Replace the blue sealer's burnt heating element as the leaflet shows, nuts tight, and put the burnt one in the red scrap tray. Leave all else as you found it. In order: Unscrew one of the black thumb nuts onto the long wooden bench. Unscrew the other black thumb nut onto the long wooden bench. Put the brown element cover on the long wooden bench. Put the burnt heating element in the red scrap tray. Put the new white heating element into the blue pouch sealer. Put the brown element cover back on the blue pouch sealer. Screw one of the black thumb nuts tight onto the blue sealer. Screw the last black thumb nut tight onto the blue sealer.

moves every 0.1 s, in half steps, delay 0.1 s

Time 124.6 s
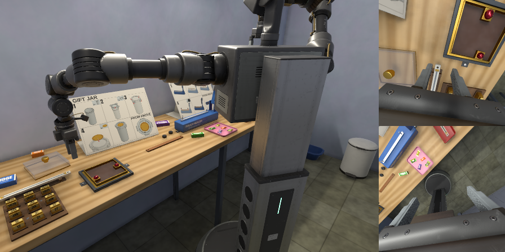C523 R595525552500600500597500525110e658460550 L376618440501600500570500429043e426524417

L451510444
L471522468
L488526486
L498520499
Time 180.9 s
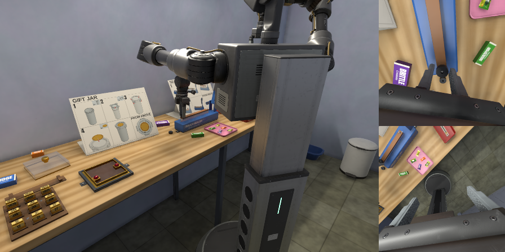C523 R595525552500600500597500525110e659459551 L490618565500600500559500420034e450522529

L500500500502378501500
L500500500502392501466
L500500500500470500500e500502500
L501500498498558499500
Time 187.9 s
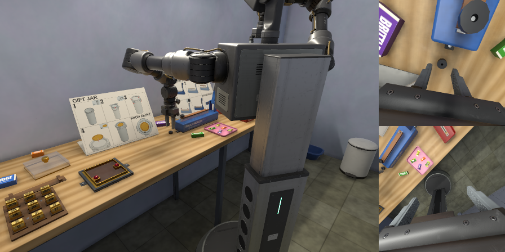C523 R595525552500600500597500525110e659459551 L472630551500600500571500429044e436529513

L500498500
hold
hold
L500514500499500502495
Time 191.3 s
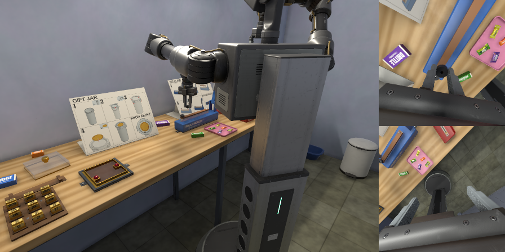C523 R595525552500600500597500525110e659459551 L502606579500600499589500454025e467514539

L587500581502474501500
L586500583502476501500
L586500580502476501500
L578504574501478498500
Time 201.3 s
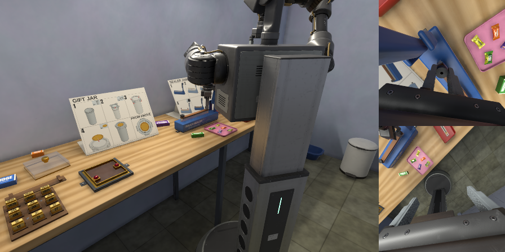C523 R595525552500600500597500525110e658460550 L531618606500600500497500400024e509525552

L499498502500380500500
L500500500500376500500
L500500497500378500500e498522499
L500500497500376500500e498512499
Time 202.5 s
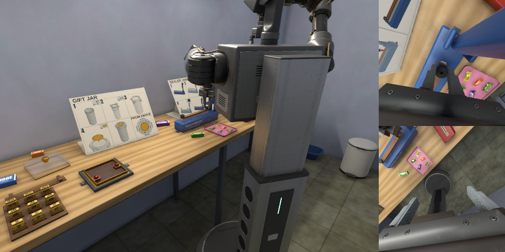C523 R595525552500600500597500525110e658460551 L531617606500600500573500431025e509524552

L500498500498622499500e499500502
L500498500500606500510
L500498500500532500509e496510502
L500498500500444500500
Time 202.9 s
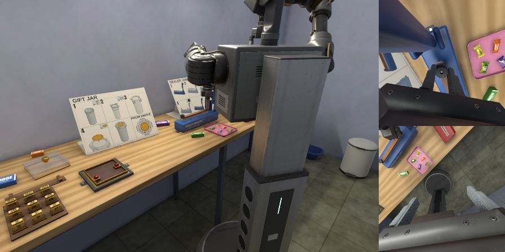C523 R595525552500600500597500525110e658460550 L531617606500600500506501400035e509524552

L498502499498390499500
L498502499498378499500
L498500499500376500500e499518502
L500500500500378500500e501508498
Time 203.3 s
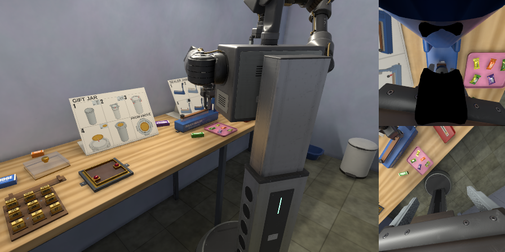C523 R595525552500600500597500525110e658460550 L531617606500600500569500427034e508530552

L500500500500376500500e502504501
L501500498500392500466e500498500
L500500500500470500500
L500498500500556500500
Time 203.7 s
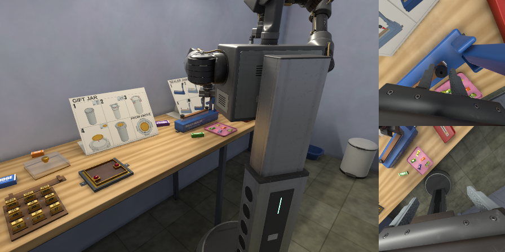C523 R595525552500600500597500525110e658460551 L531617606500600500600500494028e508530552

L503500500500610500500
L502498501500624500500e503472500
L500498500500624500500
L500498500500622500500e500484500
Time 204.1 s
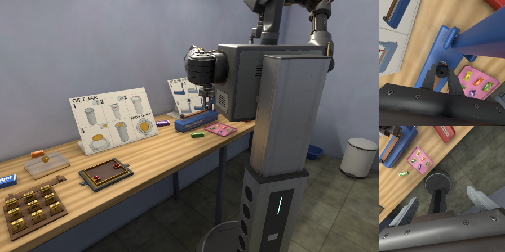C523 R595525552500600500597500525110e658460550 L531617606500600500572500431026e508525552

L500498500500622500500e500496500
L500498500500608500510
L500498500500530500508
L500498500500444500500
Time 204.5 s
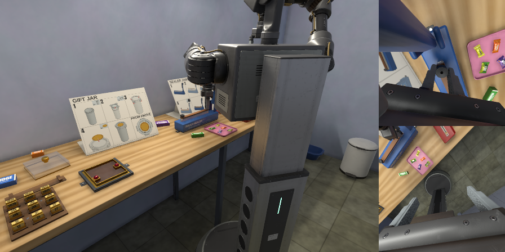C523 R595525552500600500597500525110e658460551 L531617606500600500506500400033e509524552

L500500500500392500500
L499502502500378500500
L497502500500376500500
L498500499498378499500e501516498
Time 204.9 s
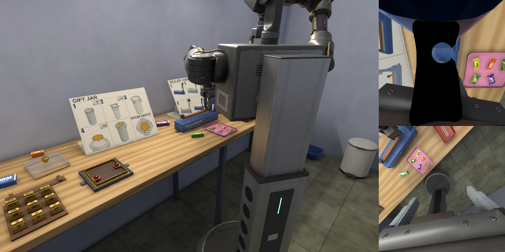C523 R595525552500600500597500525110e659460551 L531617606500600500569500427034e508530552

L500500497500378500500e500504500
Re500500497 L501498498500394500466e503494500
L503500500500470500500
L500502500500556500500
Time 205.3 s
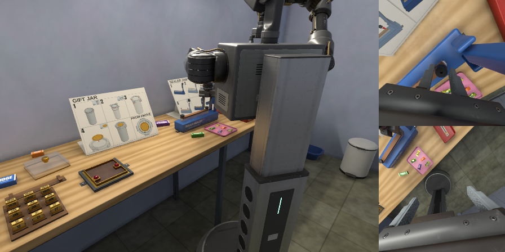C523 R595525552500600500597500525110e659460551 L531617606500600500600500494026e508529552

L503500500500610500500e504470498
L500500500500624500500
L500500500500626500500e500478500
L500500500500624500500e501492498
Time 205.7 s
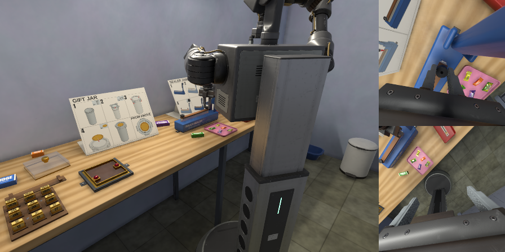C523 R595525552500600500597500525110e659460550 L531617606500600500573500431025e509524552

L500500500500624500500e501500498
L500500500500606500510
L500500500500530500509
L499500502500444500500
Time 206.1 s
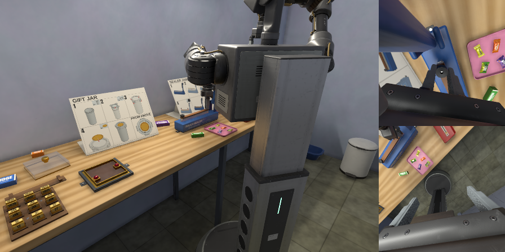C523 R595525552500600500597500525110e659460550 L531617606500600500506500400031e509524552

L499500502500390500500
L500500500500376500500
L498500499500378500500
L500500497498378499500e500516500
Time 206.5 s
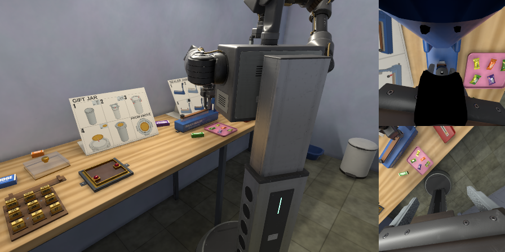C523 R595525552500600500597500525110e659460550 L531617606500600500569500428034e508530552

L498500499498378499500e502502501
L500500500500392500466
L500500500500470500500e500490500
L501500498500558500500
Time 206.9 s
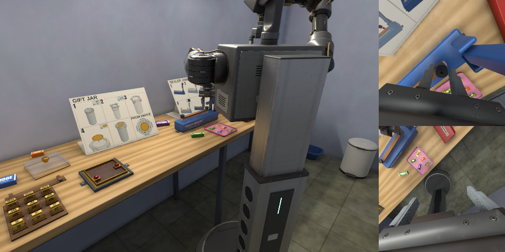C523 R595525552500600500597500525110e659460550 L531617606500600500600500494026e508530552

L503498500500610500500
L501498498500622500500
L500498500500624500500
L500498500500624500500e503486500
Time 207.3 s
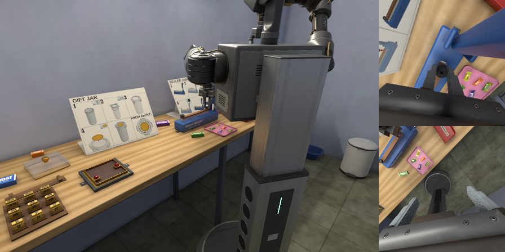C523 R595525552500600500597500525110e659460551 L531617606500600500573500432024e509525552

L500498500500624500500e503494500
L500498500500608500510e500504500
L500498500500530500500
L499498502500442500500
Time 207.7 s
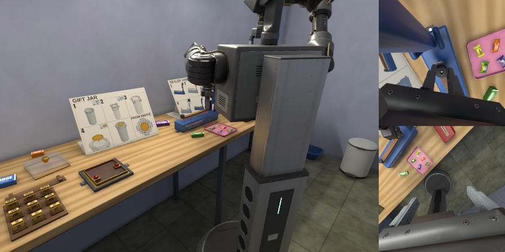C523 R595525552500600500597500525110e659460550 L531617606500600500506500400030e509525552

L500500500500390500500
L500502500500378500500
L498502499500378500500e498518499
L498500499500378500500e499504502
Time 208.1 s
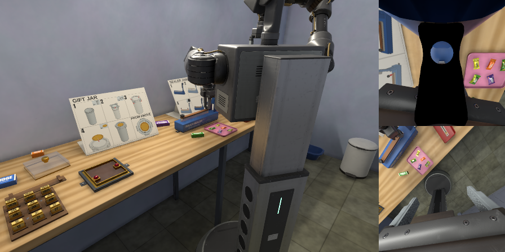C523 R595525552500600500597500525110e659460550 L531617606500600500569500428034e508530552

L498500499500378500500e499500502
L501500498500394500466e500500500
L501500498500470500500
L500498500500556500500
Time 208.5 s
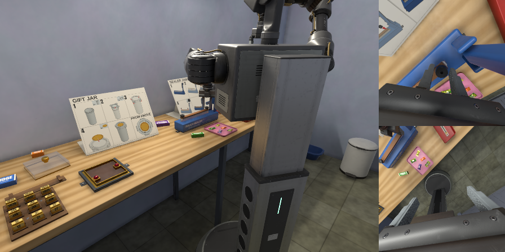C523 R595525552500600500597500525110e659460550 L531618606500600500600500494034e508530552

L500498500500608500500
L502498501500622500500e506468499
L502498501498626499500
L500498500498624499500e506480499
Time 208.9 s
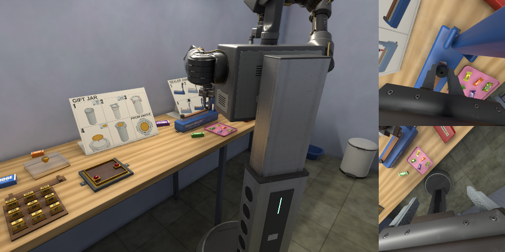C523 R595525552500600500597500525110e659460550 L531618606500600500573500431025e509525552

L500498500500622500500e497496500
L500498500500614500500
L500498500500576500500
hold
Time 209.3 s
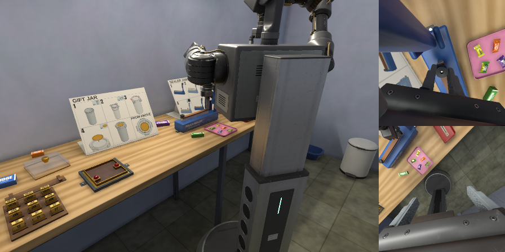C523 R595525552500600500597500525110e659460551 L531618606500600500502500400025e509523552

L500498500500506500500
hold
hold
L500498503500454500510
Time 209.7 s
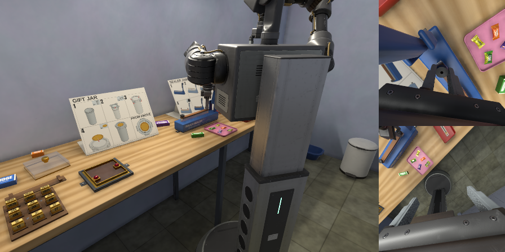C523 R595525552500600500597500525110e659460551 L531618606500600500495500400025e509523552

L500498503500406500509
L500498503500380500500
L502498501500376500500
L500500500500376500500
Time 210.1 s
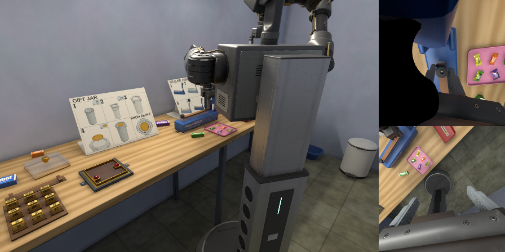C523 R595525552500600500597500525110e659460551 L531617606500600500560500420034e509528552

L500502497500376500500e497518500
L498502499500376500500e499504502
L498500499500392500466
L500500497500472500500e499490502
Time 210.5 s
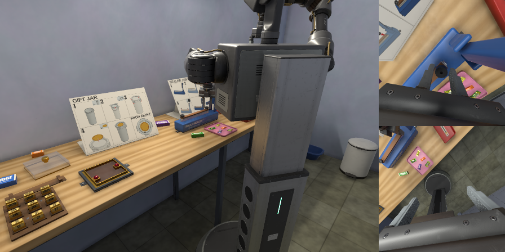C523 R595525552500600500597500525110e659460550 L531618606500600500599500489025e508531552

Re500500500 L501498498498558499500
L501498498498610499500e503470500
L501498498500622500500
L500498500500624500500
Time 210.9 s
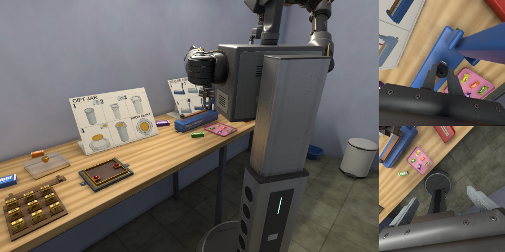C523 R595525552500600500597500525110e658460550 L531618606500600500579500439024e508526552

L500498500500624500500e503488500
L500498500500622500500
L500498500500606500510e500502500
L500498500500532500500
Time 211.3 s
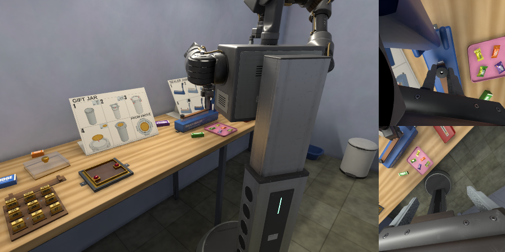C523 R595525552500600500597500525110e658460550 L531618606500600500511500401024e509524552

L499498502500444500500
L500500500500390500500
L498500499500376500500
L500500497500378500500e497520500
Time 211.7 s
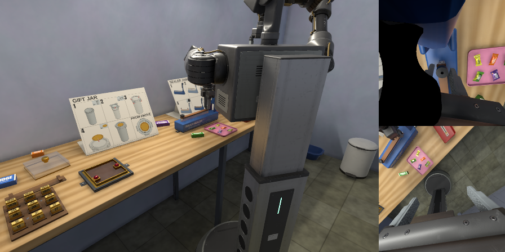C523 R595525552500600500597500525110e658460550 L531617606500600500562500421034e508529552

L498500499500378500500e499508502
L500502500500378500500e503502500
L500500500500394500466e502498501
L501500498500470500500
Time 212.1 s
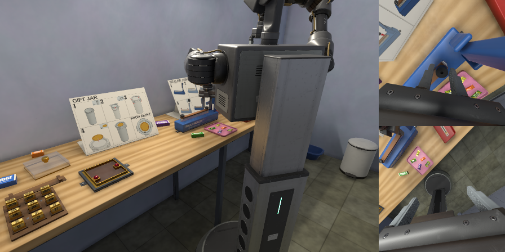C523 R595525552500600500597500525110e659460551 L531618606500600500599500489034e508530552

L500498500500556500500
L500500500500610500500
L502498501498622499500
L500498500498624499500
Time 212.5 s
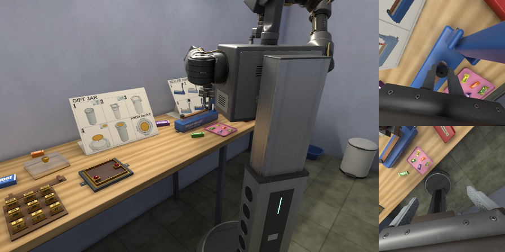C523 R595525552500600500597500525110e658460550 L531618606500600500579500439025e509527552

L500498500500624500500
L500498500500624500500e500486500
L500498500500608500510
L500498500500530500509e496512502
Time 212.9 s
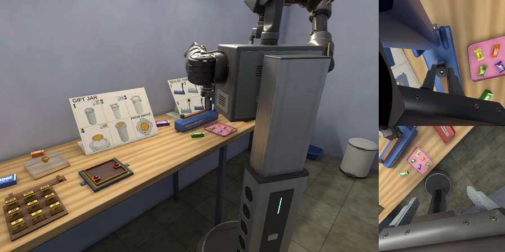C523 R595525552500600500597500525110e658460550 L531618606500600500511500401025e509524552

L500498503500444500500
L500500500500390500500
L498502499500376500500
L498502499500376500500e498520499
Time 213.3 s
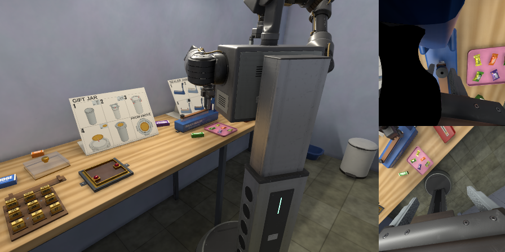C523 R595525552500600500597500525110e658460550 L531618606500600500561500421034e508529552

L498500499500378500500e500508500
L501500498500378500500e500502500
L501500498500394500466e500498500
L500500500500472500500
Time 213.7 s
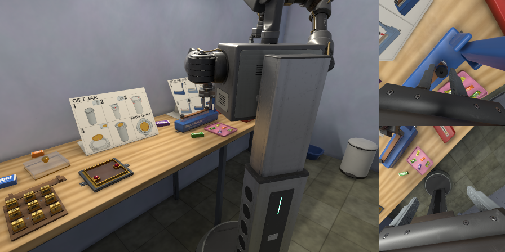C523 R595525552500600500597500525110e659459551 L531618606500600500599500489034e508530552

L500498500500556500500
L500500500500608500500e501474498
L502500501500622500500
L500500500500624500500
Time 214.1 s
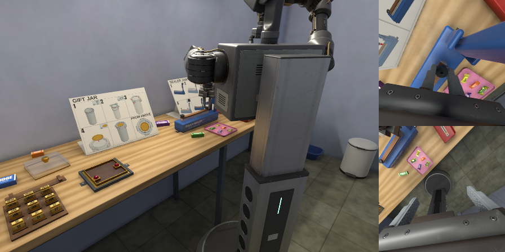C523 R595525551500600500597500525110e658460551 L531618606500600500579500439026e509526552

L500500500500624500500e501486498
L500500500500624500500e501496498
L500498500500608500510e501504498
L500498500500530500508
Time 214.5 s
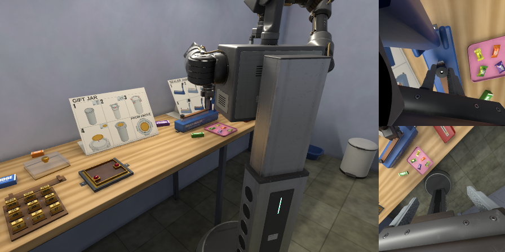C523 R595525552500600500597500525110e658460551 L531618606500600500510500401027e508524552

L500498500500442500500
L500502500500390500500
L500500500500378500500
L498500499500376500500e500520500
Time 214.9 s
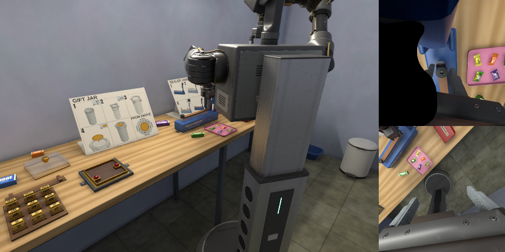C523 R595525552500600500597500525110e659460551 L531618606500600500561500421034e508529552

L498500499500376500500e502510501
Re500502497 L500500500500378500500e504502501
L500502500498394499466e503500500
L500500500500470500500
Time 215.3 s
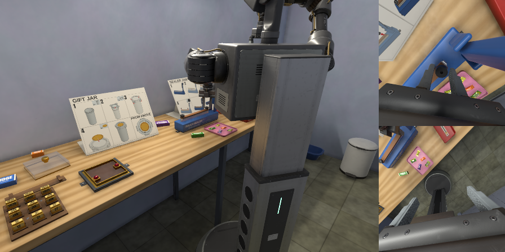C523 R595525552500600500597500525110e659460551 L531618606500600500599500489032e508531552

L500496500500556500500
L503498500500610500500
L501498498500624500500e504466498
L500498500500626500500
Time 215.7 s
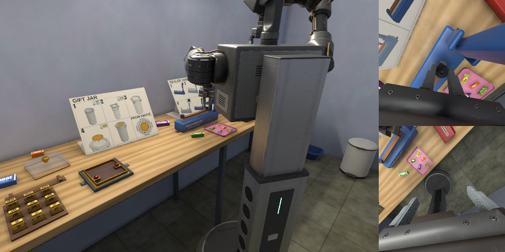C523 R595525552500600500597500525110e658460551 L531618606500600500580500440025e509527552

L500498500500624500500e500484500
L500498500500622500500
L500496500500606500510e500498500
L500496500500530500508
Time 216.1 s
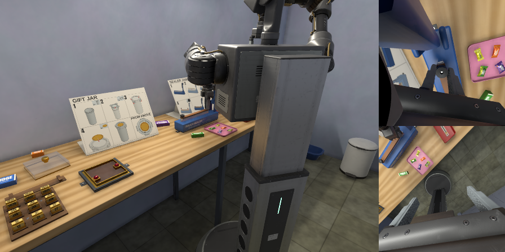C523 R595525552500600500597500525110e659460550 L531618606500600500511500401030e509524552

L500498500500444500500
L500502500500392500500
L498502499500378500500
L498500499500378500500
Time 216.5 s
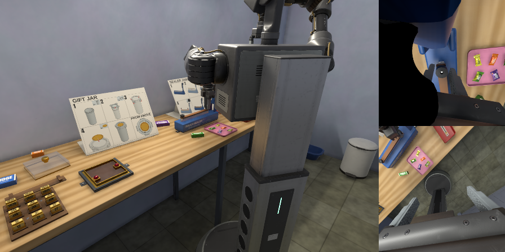C523 R595525552500600500597500525110e659460551 L531618606500600500561500421033e508529552

L498500499500376500500e500512500
L500500500500376500500e503502500
L500498500500392500466e502494501
L501500498498470499500
